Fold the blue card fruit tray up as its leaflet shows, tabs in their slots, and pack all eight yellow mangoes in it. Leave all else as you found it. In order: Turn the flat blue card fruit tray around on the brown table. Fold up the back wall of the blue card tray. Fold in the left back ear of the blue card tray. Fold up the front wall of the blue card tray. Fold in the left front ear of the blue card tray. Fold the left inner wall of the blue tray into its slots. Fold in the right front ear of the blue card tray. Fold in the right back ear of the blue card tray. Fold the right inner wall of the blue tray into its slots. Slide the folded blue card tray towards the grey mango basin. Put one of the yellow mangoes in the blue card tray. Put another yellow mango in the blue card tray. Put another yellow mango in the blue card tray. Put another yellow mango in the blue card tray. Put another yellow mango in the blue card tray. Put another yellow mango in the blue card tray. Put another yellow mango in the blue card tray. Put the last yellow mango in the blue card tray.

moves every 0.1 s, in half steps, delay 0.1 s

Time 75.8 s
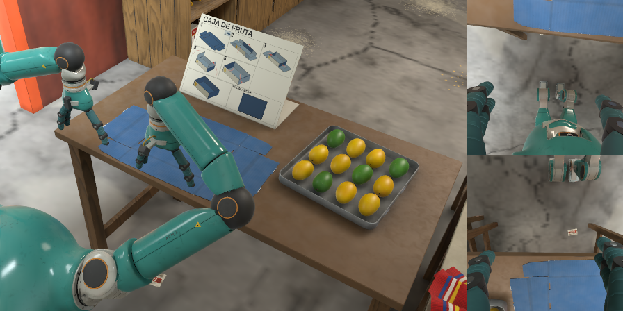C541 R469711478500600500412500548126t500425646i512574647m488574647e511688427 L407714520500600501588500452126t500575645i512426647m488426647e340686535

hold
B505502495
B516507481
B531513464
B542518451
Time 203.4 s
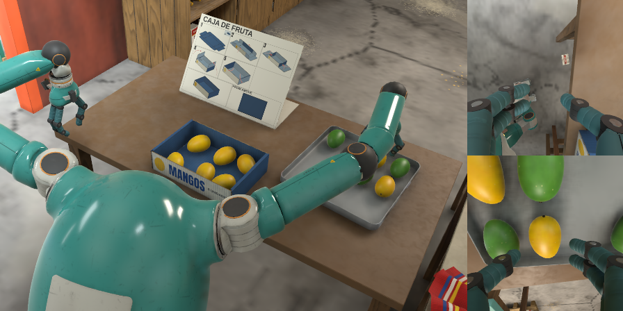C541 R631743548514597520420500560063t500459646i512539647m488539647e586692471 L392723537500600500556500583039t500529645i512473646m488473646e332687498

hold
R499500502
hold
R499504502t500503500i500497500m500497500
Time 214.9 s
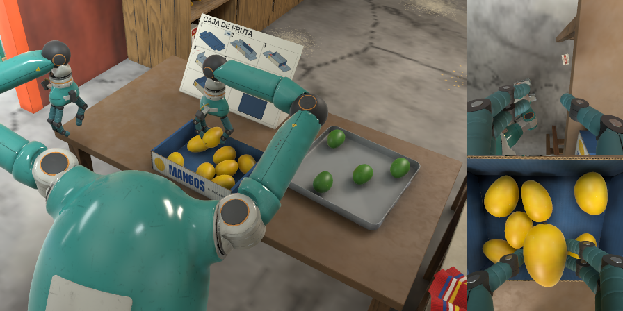C541 R495732542500600500413500550044t500469645i512531647m488528646e554674497 L392723537500600500556500583039t500529645i512473646m488473646e332687498

R469574508
R492590504
R502580501e507534511
R501558498e504520506
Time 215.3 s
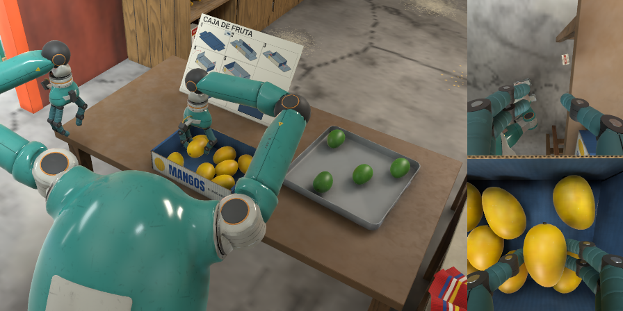C541 R486747544500600499414501550044t500469645i512531647m488528646e548681503 L392723537500600500556500583039t500529645i512473646m488473646e332687498

R499530497
R500512500
hold
hold
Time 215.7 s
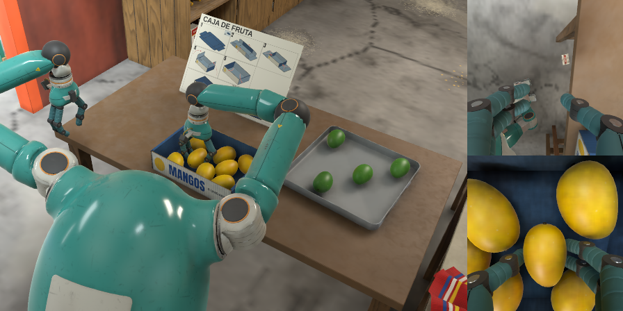C541 R486755544500600500414500550044t500469645i512531647m488528646e548684504 L392723537500600500556500583039t500529645i512473646m488473646e332686498

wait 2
R500496500t500506499i500494499m500495499
R500492500t500499500i500499500m500499500
R500490500t500498500i500502500m500502500
R500484500t500498500i500503500m500503500
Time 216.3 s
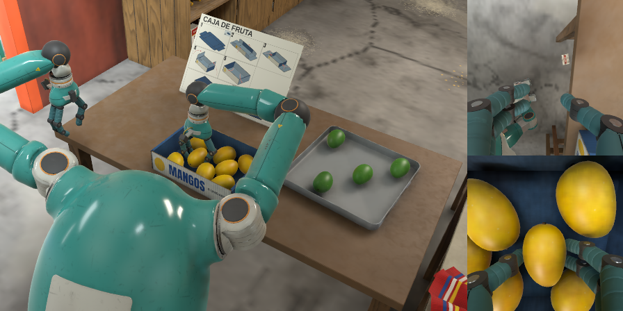C541 R486754544500600500413500550047t500467646i512532647m488529646e548684504 L392723537500600500556500583039t500529645i512473646m488473646e332687498

R500446500t500498500i500504500m500504500
R503406497t500493500i500508500m500509500
R517396483t500494500i500506500e513448471
R537412465i500504500e532452459
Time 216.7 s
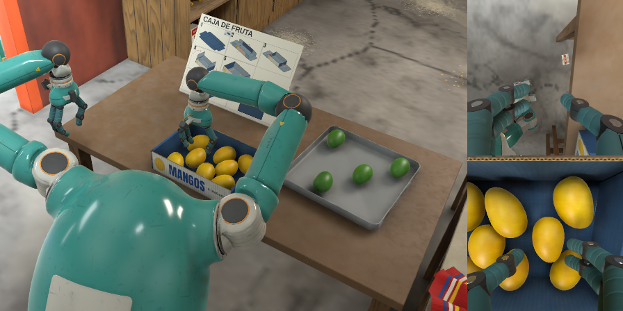C541 R487740543500600500414500550057t500462646i512537647m488535647e548679503 L392723537500600500556500583039t500529645i512473646m488473646e332686498

R560434441e560464443
R580454423e582478428
R588462413e586486419
R582466417e577492418
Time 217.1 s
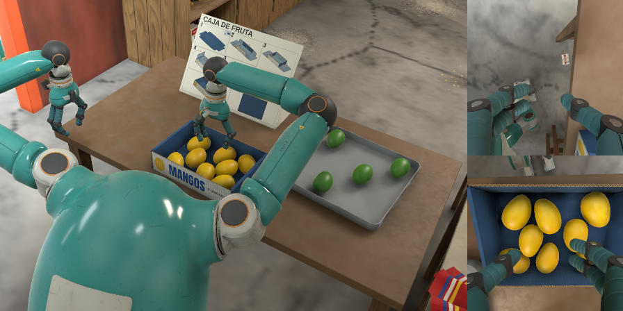C541 R501726530500600500414499550062t500460646i512540647m488539646e561671490 L392723537500600500556500583039t500529645i512473646m488473646e332687498

R551480449
R519494484
hold
L499500502
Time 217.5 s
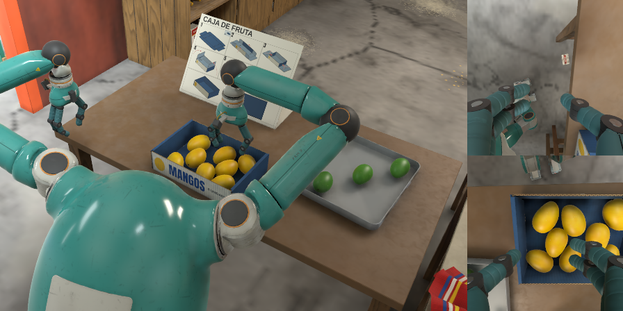C541 R510722521500600500414500550062t500460646i512540647m488539646e572670479 L392723537500600500556500583039t500529645i512473646m488473646e332686498

hold
hold
hold
hold
